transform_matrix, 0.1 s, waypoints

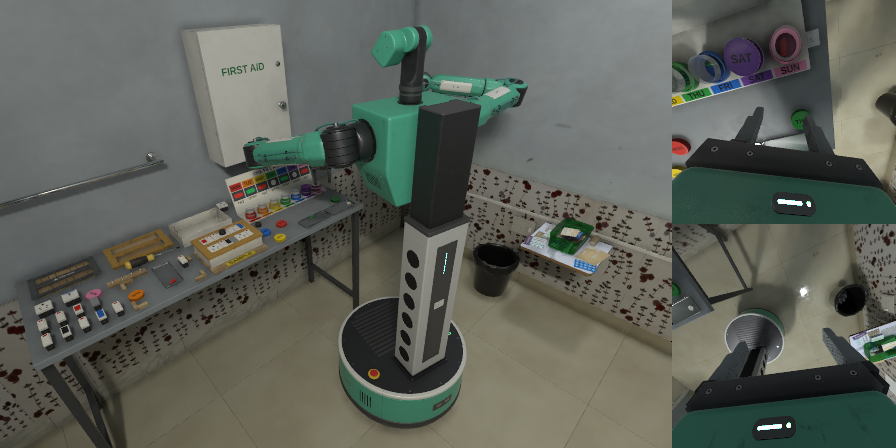R 404 -364 1075, 0 0 -100, -1 -100 0, 110. L 578 65 853, -1 -1 -100, -21 -98 1, 59. Base. Camera -867 780 1605, 75 -40 -53, -49 -87 -3
right matrix: 1.000 -0.008 0.004 0.404 -0.008 -1.000 -0.002 -0.364 0.004 0.002 -1.000 1.075; gripper: 0.110
left matrix: 0.977 -0.214 -0.005 0.578 -0.214 -0.977 -0.008 0.065 -0.003 0.009 -1.000 0.853; gripper: 0.059
base: 0.000 0.000 0.000

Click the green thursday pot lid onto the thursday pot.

right matrix: 1.000 -0.001 -0.001 0.404 -0.001 -1.000 0.000 -0.364 -0.001 0.000 -1.000 1.075
left matrix: 0.978 -0.209 -0.003 0.525 -0.209 -0.978 -0.007 0.028 -0.002 0.008 -1.000 0.828
base: 0.000 0.000 0.001
